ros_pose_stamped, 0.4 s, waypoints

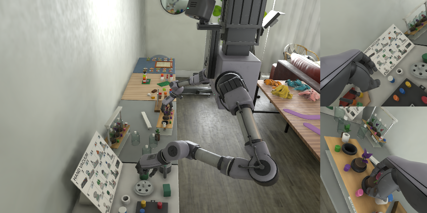R 324 -635 100, 0 0 -100, 90 43 0, 30, tips 14 23 124, 22 68 125, 5 69 125, -12 42 59, -28 40 53. L 399 350 323, 16 -5 -99, -95 25 -17, 23, tips 15 -28 124, 22 -66 125, 5 -66 125, -11 -40 66, -27 -38 60. Base. Camera 310 1169 1092, 4 -89 -46, -100 -5 1
right_pose: {position: {x: 0.3239, y: -0.6348, z: 0.1004}, orientation: {x: -0.533, y: -0.846, z: 0.001, w: 0.001}}
right_gripper: {position: 0.0301}
right_thumb: {thumb_x: 0.0140, thumb_y: 0.0229, thumb_z: 0.1242}
right_index: {index_x: 0.0223, index_y: 0.0676, index_z: 0.1249}
right_middle: {middle_x: 0.0050, middle_y: 0.0685, middle_z: 0.1250}
right_ring: {ring_x: -0.0117, ring_y: 0.0423, ring_z: 0.0586}
right_little: {little_x: -0.0276, little_y: 0.0397, little_z: 0.0526}
left_pose: {position: {x: 0.3993, y: 0.3503, z: 0.3226}, orientation: {x: -0.608, y: 0.790, z: -0.069, w: 0.052}}
left_gripper: {position: 0.0235}
left_thumb: {thumb_x: 0.0151, thumb_y: -0.0276, thumb_z: 0.1242}
left_index: {index_x: 0.0222, index_y: -0.0661, index_z: 0.1251}
left_middle: {middle_x: 0.0050, middle_y: -0.0661, middle_z: 0.1254}
left_ring: {ring_x: -0.0113, ring_y: -0.0400, ring_z: 0.0659}
left_little: {little_x: -0.0270, little_y: -0.0376, little_z: 0.0597}
base: {forward: 0.0000, left: 0.0000, turn_left: 0.000}

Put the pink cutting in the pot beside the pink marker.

right_pose: {position: {x: 0.3238, y: -0.6348, z: 0.1005}, orientation: {x: -0.533, y: -0.846, z: 0.001, w: 0.000}}
right_gripper: {position: 0.0344}
right_thumb: {thumb_x: 0.0138, thumb_y: 0.0206, thumb_z: 0.1241}
right_index: {index_x: 0.0224, index_y: 0.0707, index_z: 0.1249}
right_middle: {middle_x: 0.0050, middle_y: 0.0716, middle_z: 0.1249}
right_ring: {ring_x: -0.0115, ring_y: 0.0419, ring_z: 0.0580}
right_little: {little_x: -0.0276, little_y: 0.0396, little_z: 0.0527}
left_pose: {position: {x: 0.3995, y: 0.3501, z: 0.3225}, orientation: {x: -0.604, y: 0.792, z: -0.069, w: 0.051}}
left_gripper: {position: 0.0236}
left_thumb: {thumb_x: 0.0151, thumb_y: -0.0279, thumb_z: 0.1242}
left_index: {index_x: 0.0218, index_y: -0.0653, index_z: 0.1251}
left_middle: {middle_x: 0.0050, middle_y: -0.0659, middle_z: 0.1254}
left_ring: {ring_x: -0.0113, ring_y: -0.0400, ring_z: 0.0660}
left_little: {little_x: -0.0271, little_y: -0.0375, little_z: 0.0598}
